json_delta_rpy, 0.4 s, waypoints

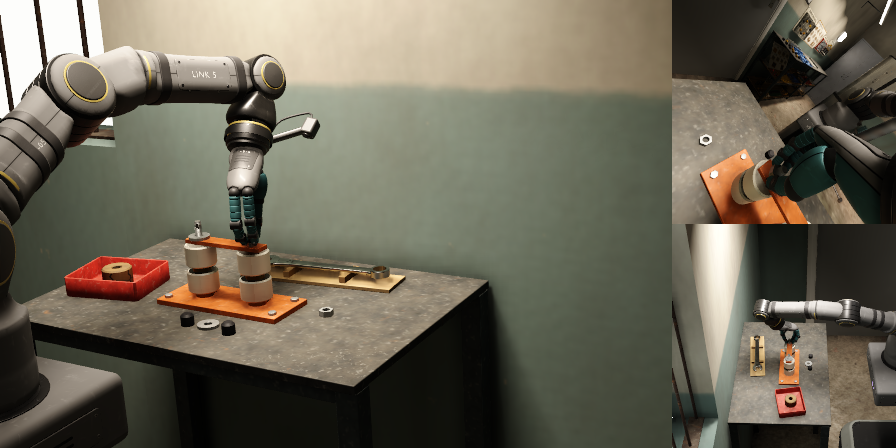R 504 -44 906, 0 0 -100, -96 -26 0, 11, tips 13 27 105, 20 50 105, 5 50 105. Base. Camera -609 -860 1319, 82 50 -28, 51 -86 -6

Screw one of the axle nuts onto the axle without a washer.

{"arm": {"position": {"x": -0.3, "y": 0.7, "z": 0.7}, "rotation": {"roll": 0.1, "pitch": 0.0, "yaw": 0.5}, "grip": 0.18, "thumb": {"thumb_x": -0.7, "thumb_y": -2.5, "thumb_z": 0.5}, "index": {"index_x": 0.3, "index_y": 2.4, "index_z": 0.3}, "middle": {"middle_x": 1.1, "middle_y": 2.7, "middle_z": 0.6}}, "base": {"forward": -0.1, "left": 0.0, "turn_left": 0.0}}
